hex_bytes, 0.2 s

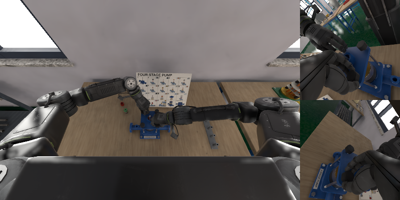R 43 560 186, 2 100 -2, -93 3 36, 21, tips 11 23 104, 20 56 105, 5 57 105, -8 34 50, -18 33 45. L -43 561 275, 0 100 0, -74 0 67, 21, tips 13 -22 104, 20 -56 105, 5 -55 105, -8 -34 50, -18 -34 46. Base. Head 0 57. Camera 1589, 0 84 54, 100 0 0

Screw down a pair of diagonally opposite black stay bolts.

8077FB7F27EE804C2EEC28027E980A80180C7FF8008008008018067F17FD80D7F280180E7FC7FF7FEC19EC37F782D8188007DD80E7FF7E18158017FB7F07FD7FF7EE800800800800800
